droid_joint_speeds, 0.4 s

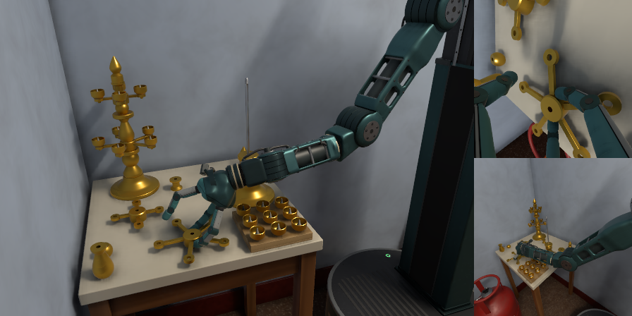R joints -12 33 54 -64 -25 -103, 741 77 747, 61 -1 -79, -76 29 -59, 66, tips 0 -66 153, 11 6 155, -40 23 153. Torso joints 566. Base. Camera 826 812 1252, -24 -88 -41, -96 28 -3

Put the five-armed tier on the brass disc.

[0.00, -0.01, 0.08, 0.11, -0.03, -0.13, 0.65, 0.000, 0.000, 0.000, 0.000, 0.000, 0.000, 0.006, -0.005, -0.003, 0.000, 0.000, 0.000, 0.000]
